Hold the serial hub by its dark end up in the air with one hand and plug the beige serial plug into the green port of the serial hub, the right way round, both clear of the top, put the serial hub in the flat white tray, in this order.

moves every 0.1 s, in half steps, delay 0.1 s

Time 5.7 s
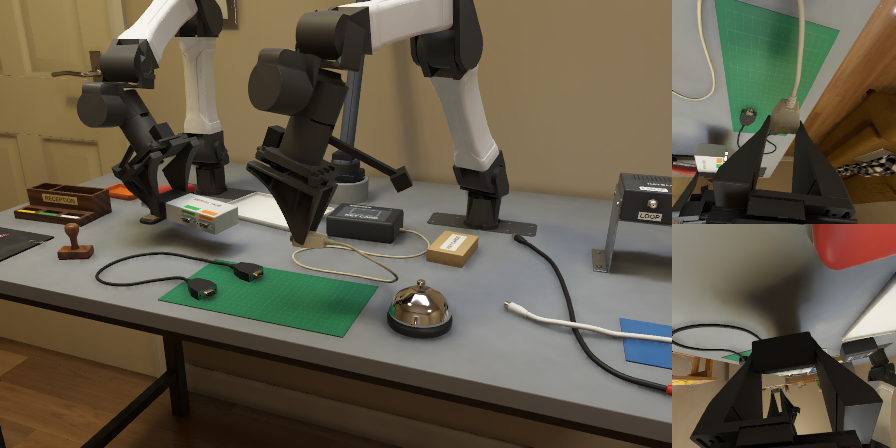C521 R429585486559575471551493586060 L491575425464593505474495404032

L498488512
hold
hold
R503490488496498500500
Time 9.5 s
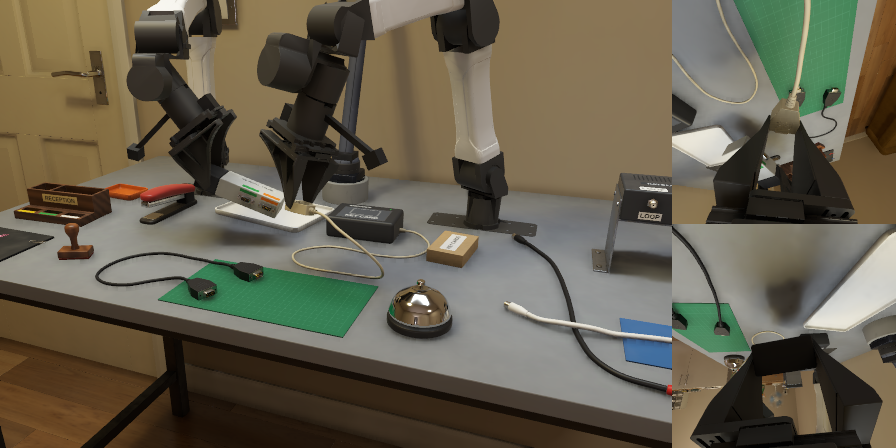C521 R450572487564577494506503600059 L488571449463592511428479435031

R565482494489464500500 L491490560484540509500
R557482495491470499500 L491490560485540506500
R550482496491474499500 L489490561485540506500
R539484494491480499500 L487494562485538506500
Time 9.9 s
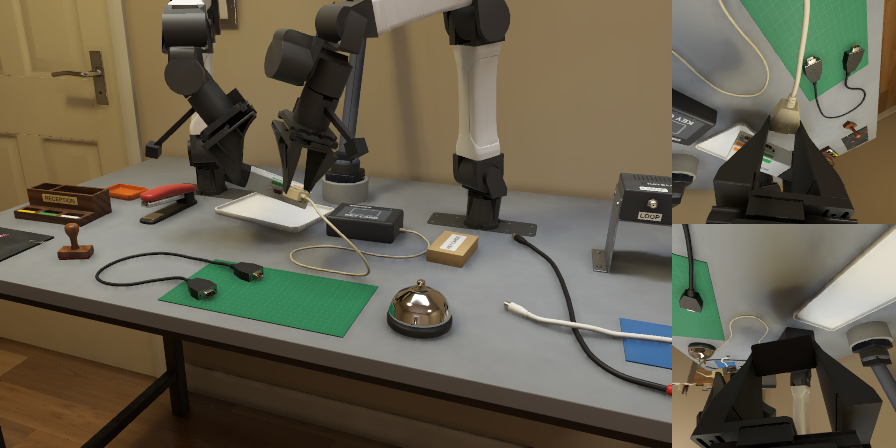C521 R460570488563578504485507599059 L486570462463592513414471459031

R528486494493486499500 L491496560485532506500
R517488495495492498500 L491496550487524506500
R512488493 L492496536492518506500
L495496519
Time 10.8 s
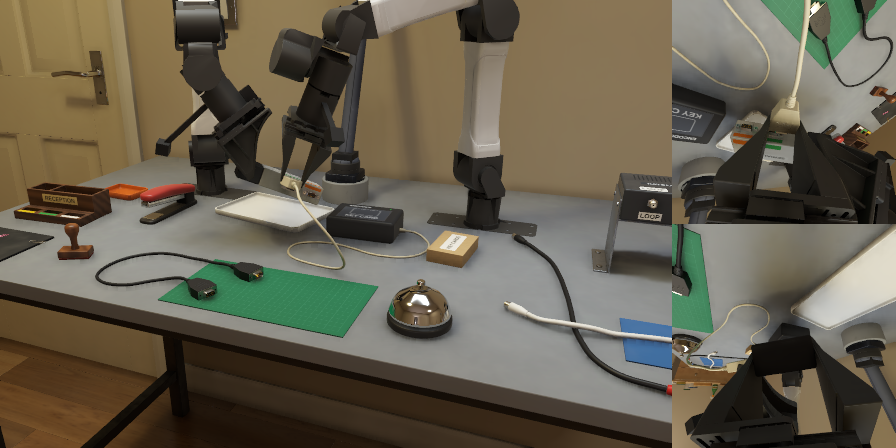C521 R463570488562578506479509597059 L484571473462592514409466477031

L500516526504500509500
L499512522504498509500
L497506514503498507500
hold
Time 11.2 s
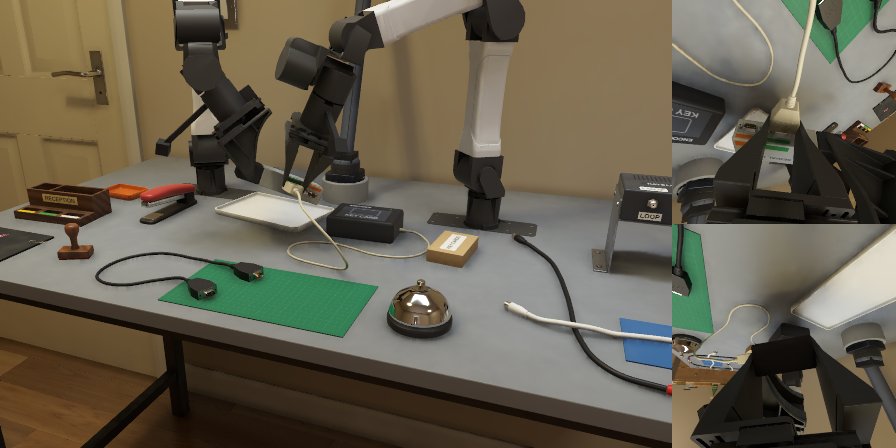C521 R463570488562578506479509597059 L485575477459590516410463475031

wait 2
L497498508502500504500
L496498511502500506500
L496498511
hold
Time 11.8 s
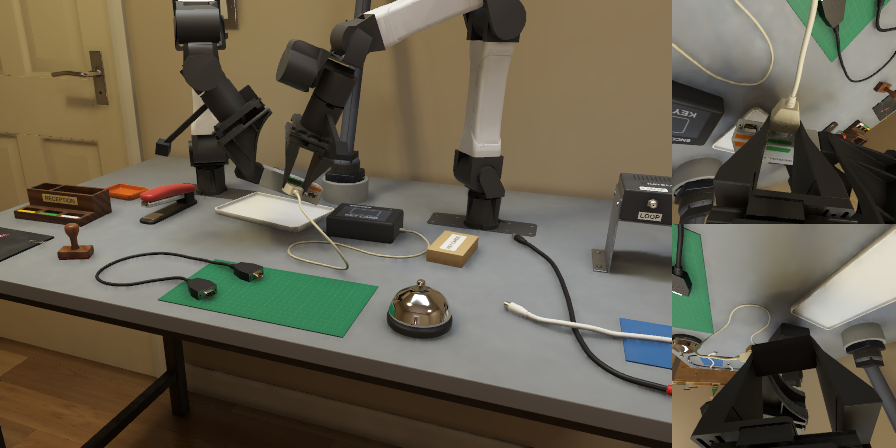C521 R463570488562578506479509597059 L484575477458589516411462474031

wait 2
R511484469486498493500 L495500519509504501500
R514476446475498491500 L493504534517508499500
R519464418460498489500 L491504554525514498500
R524450388445500484500 L489504576533518501500
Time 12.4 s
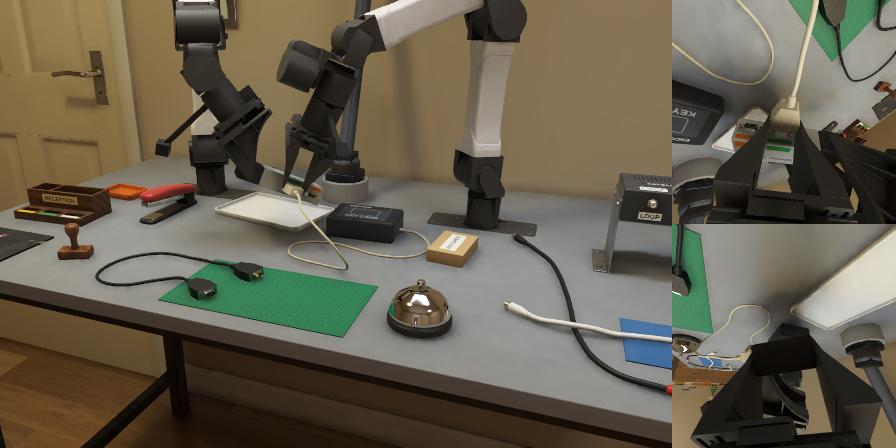C521 R463570487562578506479509597059 L484575478459590517410464475031

R527432356429500482500 L490502598542524502500
R528414327413500481500 L490502619552528504500
R531392298397500477500 L491500641561532504500
R532368269382500474500 L492498664568536506500
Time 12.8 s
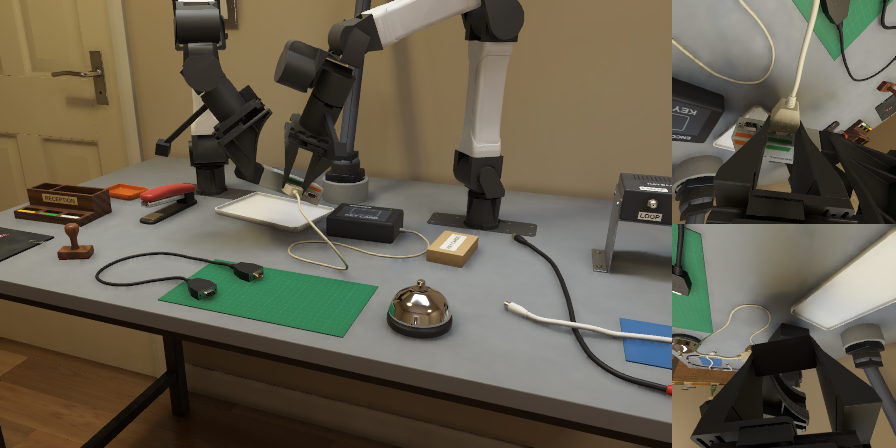C521 R464569487563578505479511597059 L485576479460590519410465475031

R532342245366500472500 L494494685576540504500
R535314222351502468500 L497490706585546505500
R535284200335502466500 L499486727596550505500
R534258183324502464500 L502482743603554506500
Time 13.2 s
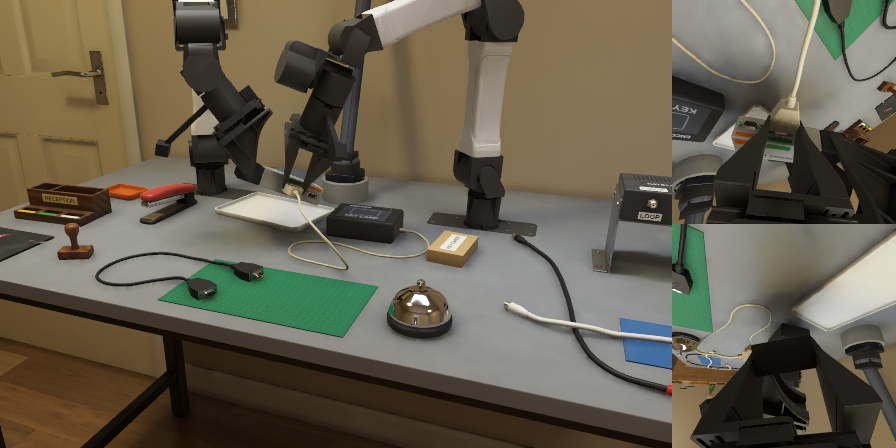C521 R464569485563577503479513597059 L485576480461590521409466475031

R533252181321502463500 L501480746603554506500
R533256186324502464500 L501480741
R500500500500500500500 L500500500500500500500
hold
hold
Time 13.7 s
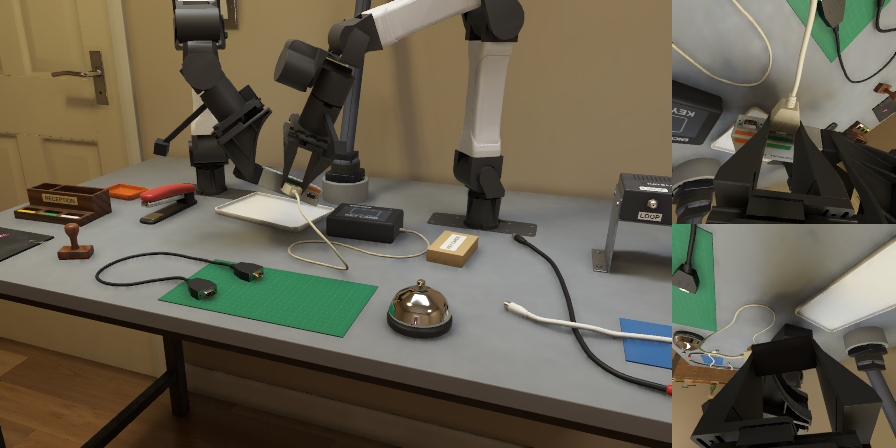C521 R463569486562579504479511597059 L484575478459590515410463476031

hold
hold
R511496500498500496500 L507504497506500498500
R511492521507498497500 L508502477499494498500
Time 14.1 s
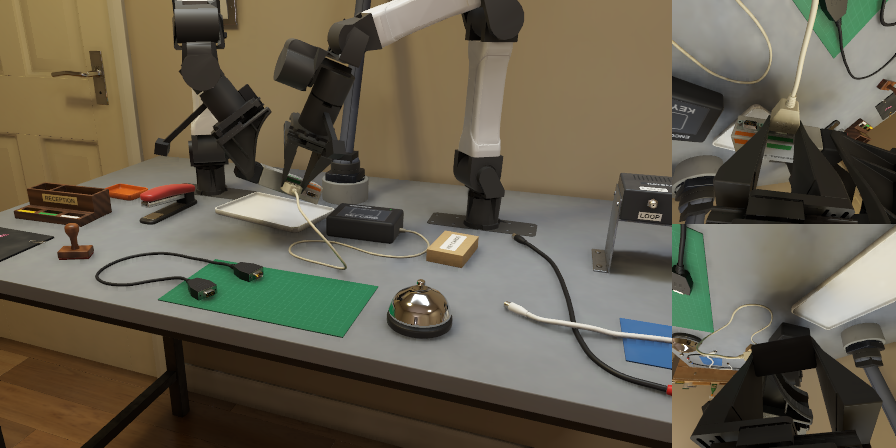C521 R463569487562578506479509597059 L484575478460590517410464475031

R507494543517498499500 L508500462493490499500
R504496561526498500500 L508498449486488497500
R505498563527498502500 L510498448
R505496559524498501500 L508498453
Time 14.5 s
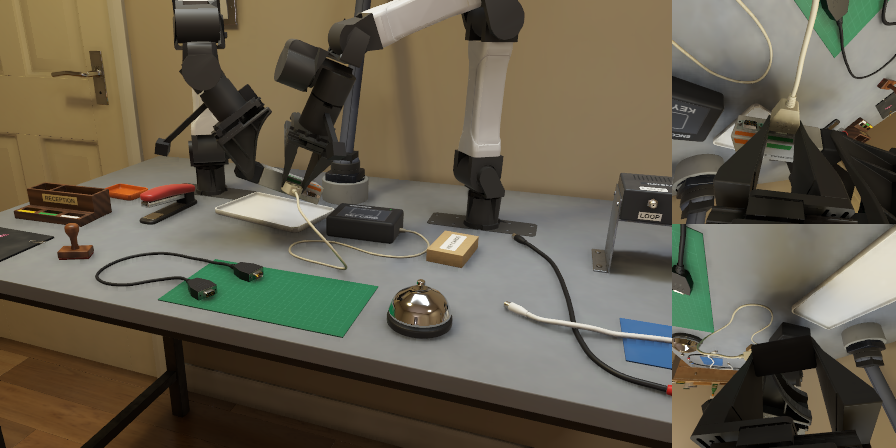C521 R463570488562578507479508597059 L484575477459590517410464474031

R511490530511498495500 L504500474493492499500
R514486503499498492500 L501500493502498499500
R514486496495498493500 L500500496
L499500494
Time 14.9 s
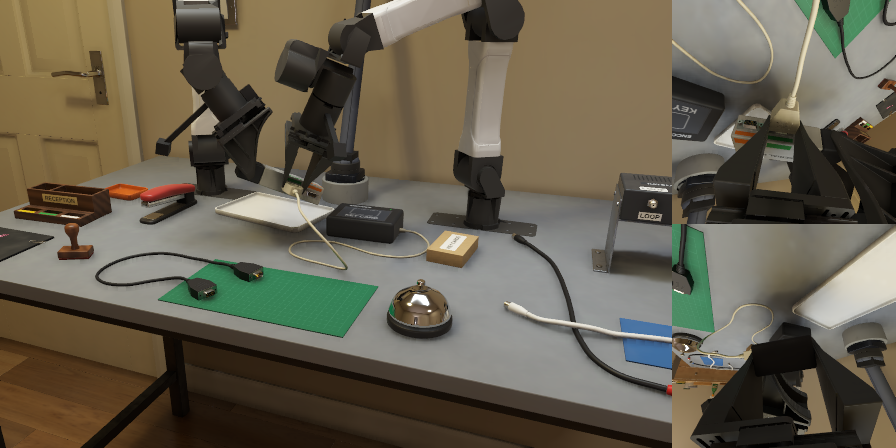C521 R464569487562578506479509597059 L485575478459589519410465474031

L499500494499498498500
R511486500
hold
L499500494500498500525
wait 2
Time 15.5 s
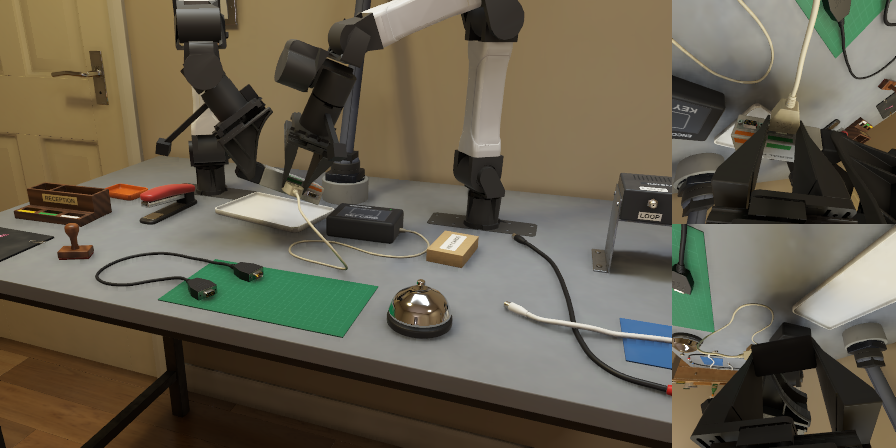C521 R464569487562578506479509597059 L485575477459589519410465474055

hold
L500498496
L504486494
R512486502497500493500 L514470492
R510488513498504494500 L527444486
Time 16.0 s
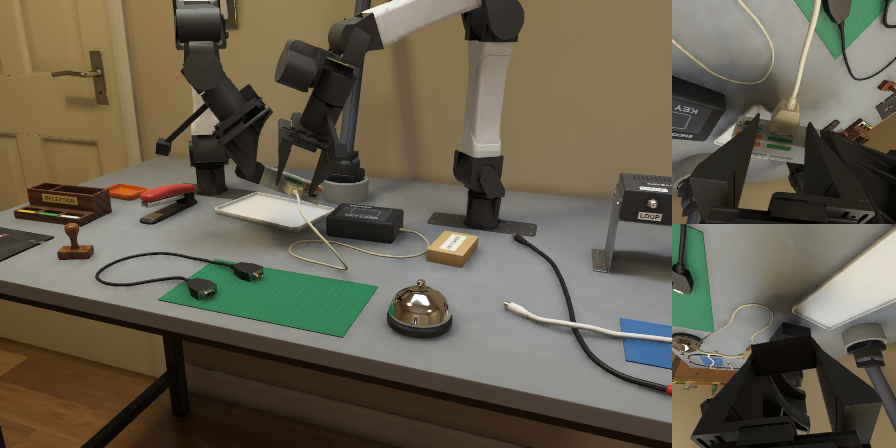C521 R464569487562578506479509597059 L485574477460590519410466473056

R509488531500510496500 L542424480
R507488556503520497500 L564426472
R505490574506530498500 L582444469
R504492585506534499500 L588464471
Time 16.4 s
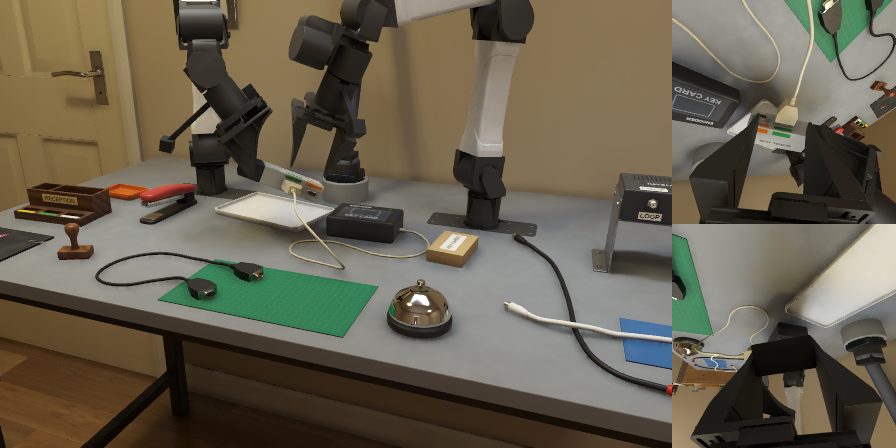C521 R464569495562578502489506599059 L496563472460590518410466473056

R500494587506534499500 L578480480501502502519
R499498585507534501500 L563492488503502501500
R502506580505534502500 L541498495
R503518564503528501500 L523500499
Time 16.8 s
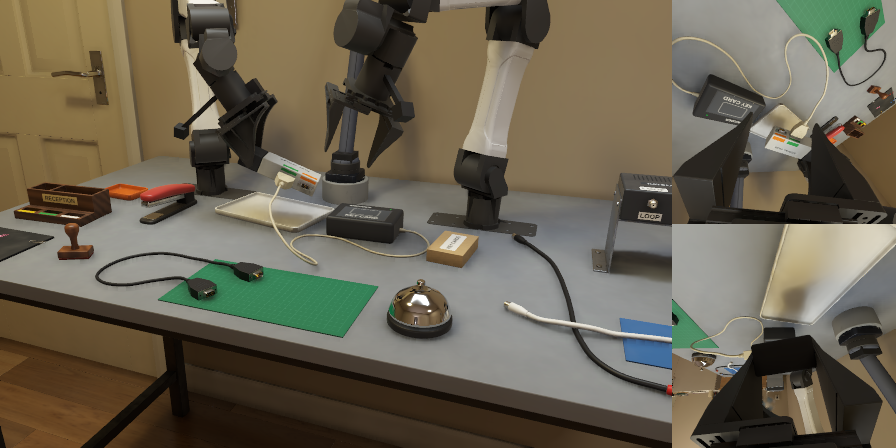C521 R462570513559581494513498599059 L509559467459589518410464474075

R502530545499520498500
R504538520497512497500
R506538504
R508532492
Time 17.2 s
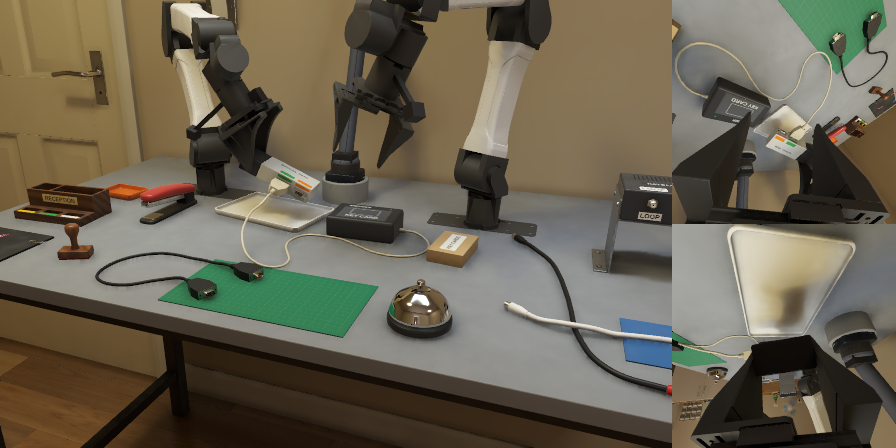C521 R462578523556582489526495596059 L510559467459589518410464474075

R509524490
R508510488
R508500488
hold
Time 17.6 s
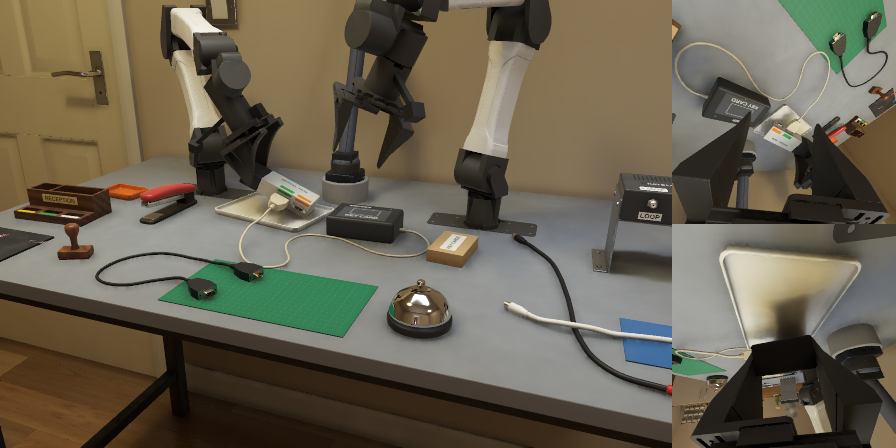C521 R461583523556582489526495596059 L510559467459589518410464474075

hold
R504498489496500500509
R499506492498500505500
R491522495501500513500
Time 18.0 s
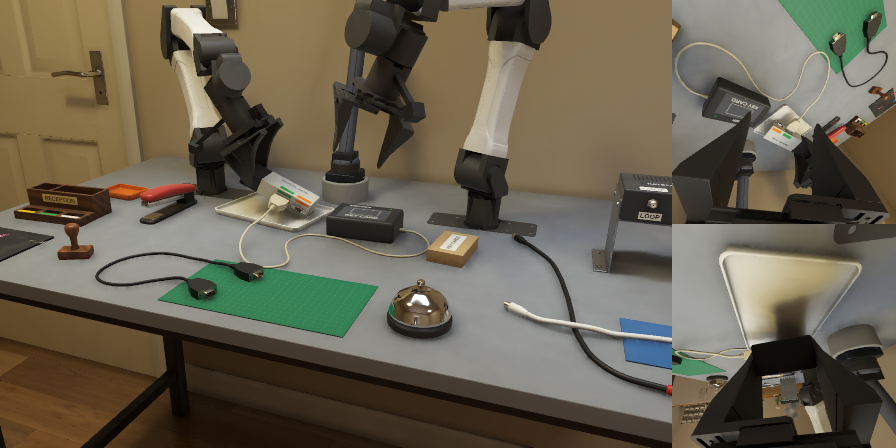C521 R461583523555583489526495596060 L510559467459589518410464474075

R485534500505500517500
R482542503508502518500
R481546506508502518500
R483546507506500515500
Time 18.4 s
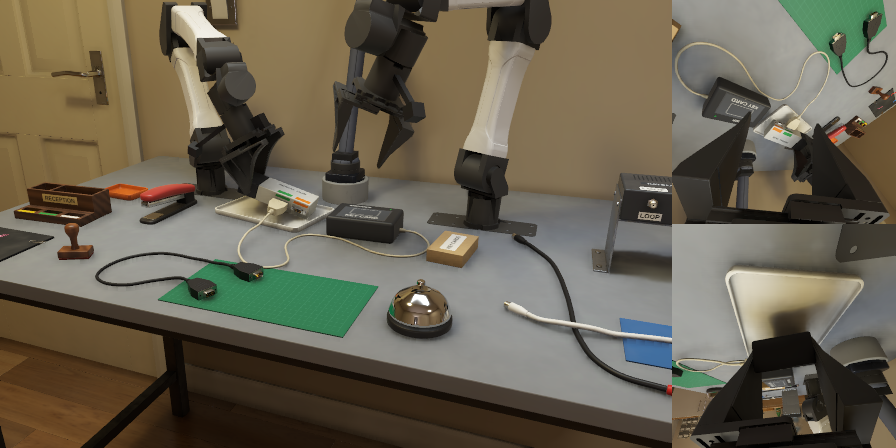C521 R459589524547588493527493596060 L510559467459589518410464474075

R488542507506500513500
R490534507505500511500
R492530506504500509500
R492520506
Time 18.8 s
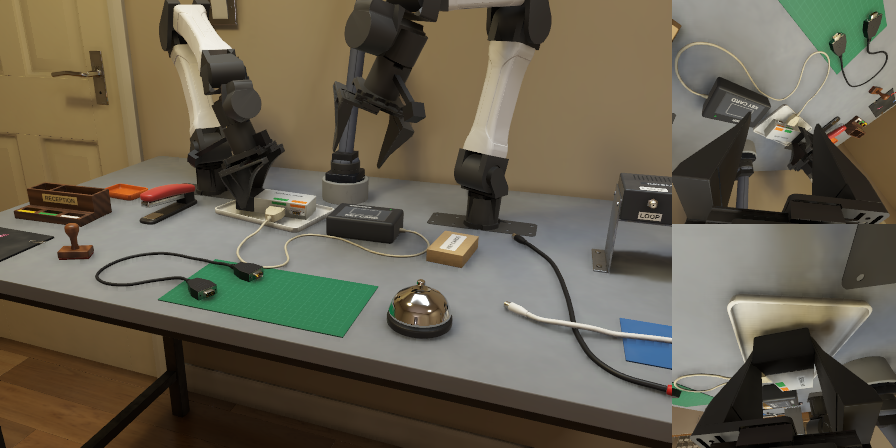C521 R457596524541591495528493596060 L510559467459589518410464474075

hold
hold
R494510507502500504515
hold
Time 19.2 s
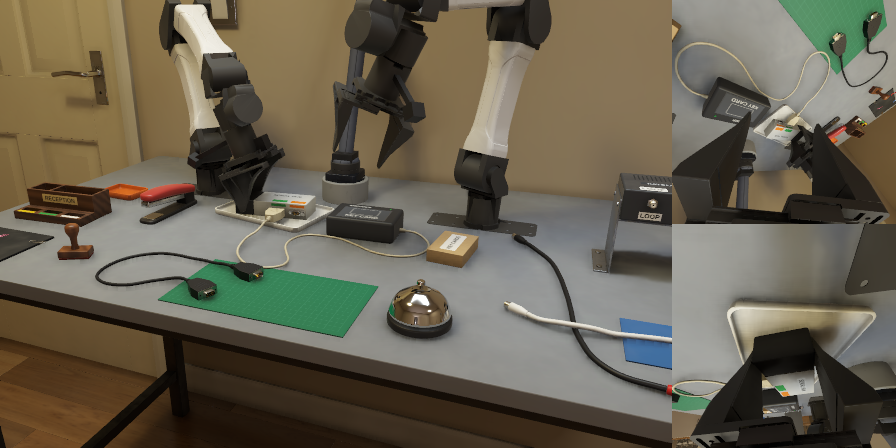C521 R457597524540591495528493596062 L510559467459589518410464474075

hold
R497506503502500504500
R497496503
R496478502501500502500
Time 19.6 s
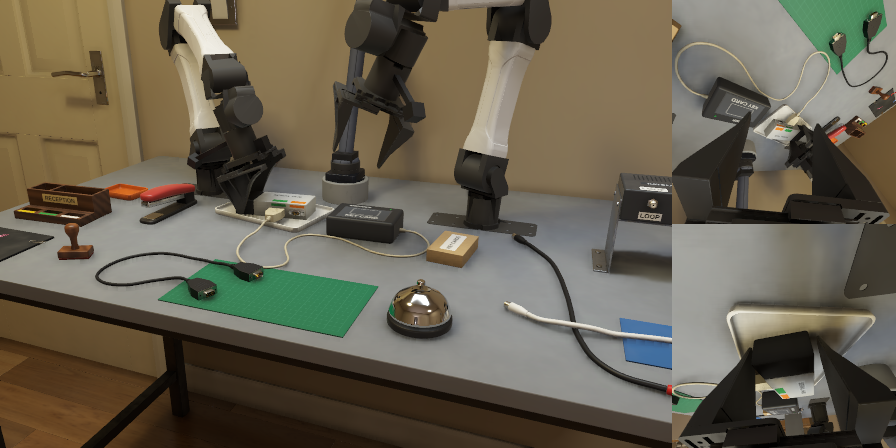C521 R456597525539592496528492596075 L510559467459589518410464474075

R495450493
R496418480495500498500
R483408470494500496500
R464414466496500495500
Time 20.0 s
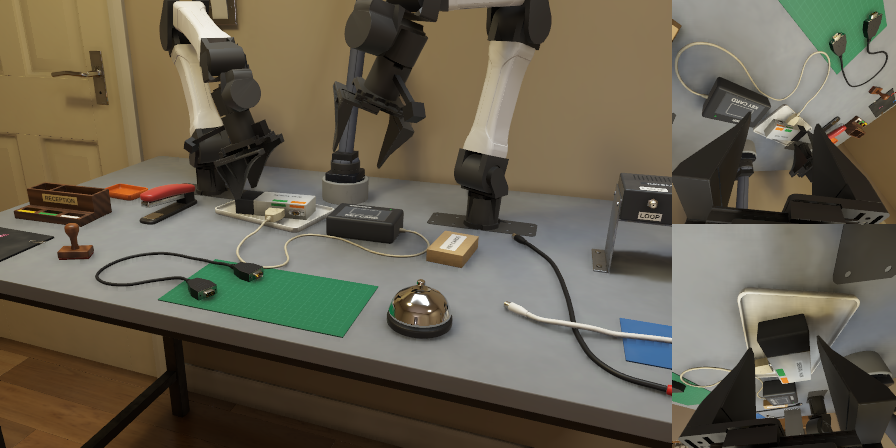C521 R455585523539592495528493596075 L510559467459589518410464474075

R454432470499500494500
R464452476
R479472487
hold
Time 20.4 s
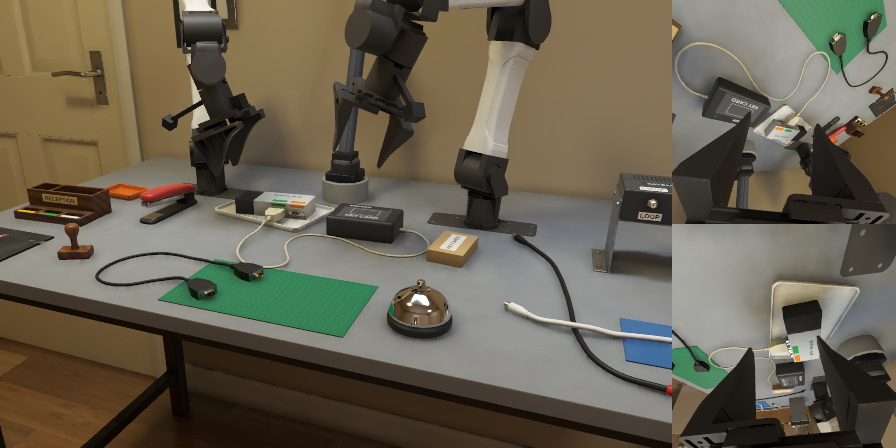C521 R447575518541591495528493596075 L510559467459589518410464474075

R500492496499500498500
hold
hold
hold
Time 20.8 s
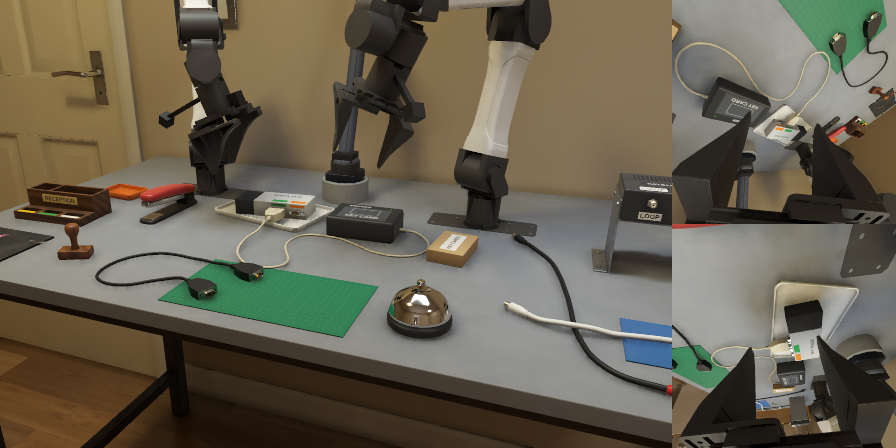C521 R447575518541591495528493596075 L510559467459589518410464474075

hold
hold
hold
hold
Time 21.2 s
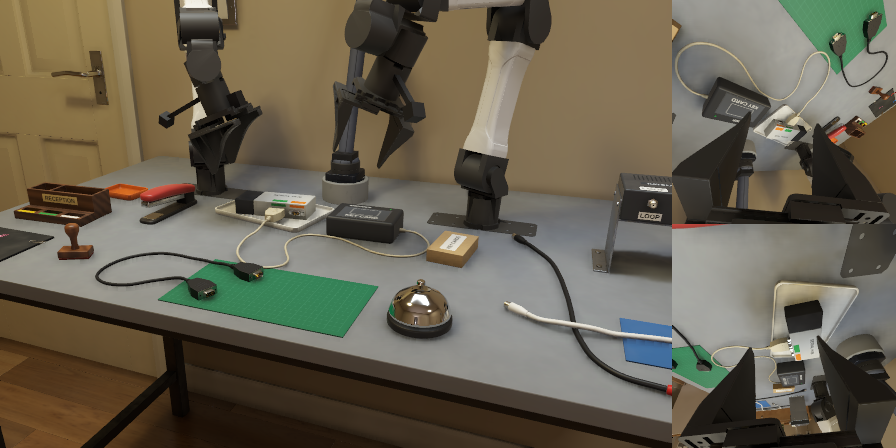C521 R447575518541591495528493596075 L510559467459589518410465474075

done
